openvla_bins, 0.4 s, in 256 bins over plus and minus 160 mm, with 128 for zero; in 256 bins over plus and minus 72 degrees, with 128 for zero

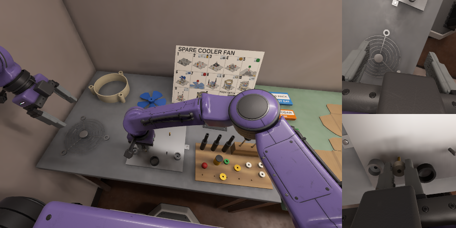R -113 144 670, 0 59 81, 99 11 -8, 21. L -348 -9 511, 37 54 75, 3 80 -59, 94. Base. Head 8 54. Camera 681, 0 -59 -81

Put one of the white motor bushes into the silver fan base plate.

127 130 129 128 128 128 35 128 128 128 128 128 128 255 128 128 128 128 128
